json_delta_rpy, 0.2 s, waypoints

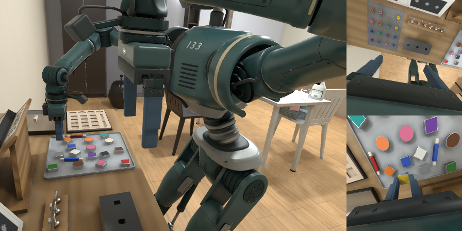R 470 -210 58, 0 1 -100, 7 100 1, 27. L 333 316 309, 0 0 -100, 0 -100 0, 110. Base. Camera 428 661 455, -38 -86 -34, -92 37 9

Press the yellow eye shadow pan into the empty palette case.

{"right": {"position": {"x": -15.6, "y": -13.1, "z": 2.0}, "rotation": {"roll": 0.0, "pitch": 0.0, "yaw": 9.5}, "grip": 0.17}, "left": {"position": {"x": 0.0, "y": 0.0, "z": 0.1}}}
